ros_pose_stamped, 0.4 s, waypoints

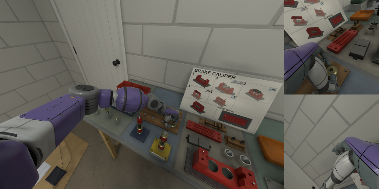R 459 -226 468, 37 92 -9, 91 -35 21, 96, tips 15 -12 123, 21 106 124, 4 106 125, -13 107 122. L 508 -38 24, -24 -29 -93, -72 69 -3, 15, tips 18 -25 107, 17 -66 108, 6 -44 69, -10 -41 61. Base. Camera 142 28 523, 73 26 -63, 33 -94 0
right_pose: {position: {x: 0.4589, y: -0.2258, z: 0.4681}, orientation: {x: -0.564, y: -0.477, z: -0.596, w: 0.315}}
right_gripper: {position: 0.0960}
right_thumb: {thumb_x: 0.0150, thumb_y: -0.0120, thumb_z: 0.1231}
right_index: {index_x: 0.0211, index_y: 0.1056, index_z: 0.1242}
right_middle: {middle_x: 0.0040, middle_y: 0.1063, middle_z: 0.1253}
right_ring: {ring_x: -0.0125, ring_y: 0.1067, ring_z: 0.1216}
left_pose: {position: {x: 0.5077, y: -0.0384, z: 0.0238}, orientation: {x: 0.381, y: -0.905, z: 0.086, w: 0.171}}
left_gripper: {position: 0.0149}
left_thumb: {thumb_x: 0.0178, thumb_y: -0.0251, thumb_z: 0.1071}
left_index: {index_x: 0.0173, index_y: -0.0660, index_z: 0.1081}
left_middle: {middle_x: 0.0065, middle_y: -0.0440, middle_z: 0.0688}
left_ring: {ring_x: -0.0100, ring_y: -0.0409, ring_z: 0.0613}
base: {forward: 0.0000, left: 0.0000, turn_left: 0.000}

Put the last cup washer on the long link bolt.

right_pose: {position: {x: 0.4588, y: -0.2258, z: 0.4681}, orientation: {x: -0.564, y: -0.477, z: -0.596, w: 0.315}}
left_pose: {position: {x: 0.5042, y: -0.0307, z: 0.1032}, orientation: {x: 0.400, y: -0.896, z: 0.090, w: 0.172}}
left_gripper: {position: 0.0000}
left_thumb: {thumb_x: 0.0168, thumb_y: -0.0301, thumb_z: 0.1051}
left_index: {index_x: 0.0182, index_y: -0.0602, index_z: 0.1054}
left_middle: {middle_x: 0.0065, middle_y: -0.0440, middle_z: 0.0640}
left_ring: {ring_x: -0.0100, ring_y: -0.0417, ring_z: 0.0564}
base: {forward: 0.0000, left: 0.0001, turn_left: 0.000}
